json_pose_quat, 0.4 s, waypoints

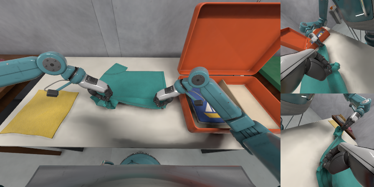R 419 -114 44, 0 0 -100, 4 100 0, 0, tips 16 44 122, 22 57 125, 6 55 124. L 417 173 108, 0 0 -100, -3 100 0, 0, tips 17 -44 122, 21 -57 125, 6 -52 122. Base. Head 0 54. Camera 174 0 491, 58 0 -81, 0 -100 0
{"right": {"position": [0.419, -0.114, 0.044], "rotation": [0.002, -0.021, -1.000, -0.001], "gripper": 0.000, "thumb": [0.016, 0.044, 0.122], "index": [0.022, 0.057, 0.125], "middle": [0.006, 0.055, 0.124]}, "left": {"position": [0.417, 0.173, 0.108], "rotation": [0.001, -0.016, 1.000, 0.002], "gripper": 0.000, "thumb": [0.017, -0.044, 0.122], "index": [0.021, -0.057, 0.125], "middle": [0.006, -0.052, 0.122]}, "base": [0.000, 0.000, 0.000], "head": [0.001, 0.951]}

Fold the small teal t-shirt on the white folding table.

{"right": {"position": [0.423, -0.114, 0.045], "rotation": [0.008, -0.021, -1.000, -0.001], "thumb": [0.021, 0.077, 0.101], "index": [0.019, 0.031, 0.111], "middle": [0.005, 0.044, 0.118]}, "left": {"position": [0.423, 0.173, 0.107], "rotation": [-0.017, -0.016, 1.000, 0.002], "thumb": [0.021, -0.076, 0.102], "index": [0.019, -0.032, 0.112], "middle": [0.005, -0.044, 0.118]}, "head": [-0.001, 0.950]}
